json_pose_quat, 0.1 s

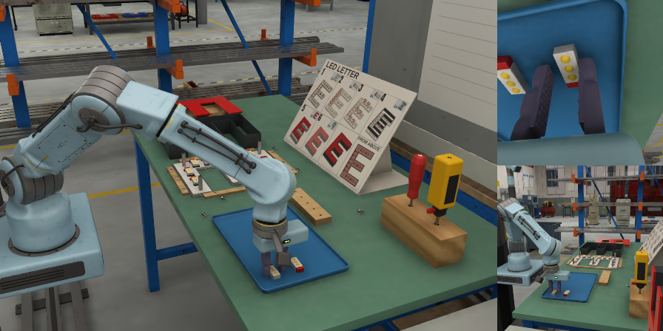R 477 -421 20, 0 -1 -100, -100 -5 0, 25. Base. Camera 124 -1144 622, 35 83 -42, 92 -39 1
{"arm": {"position": [0.477, -0.421, 0.020], "rotation": [0.002, 0.724, -0.690, 0.004], "gripper": 0.025}, "base": [0.000, 0.000, 0.000]}

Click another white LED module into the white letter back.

{"arm": {"rotation": [0.002, 0.727, -0.687, 0.004], "gripper": 0.000}}
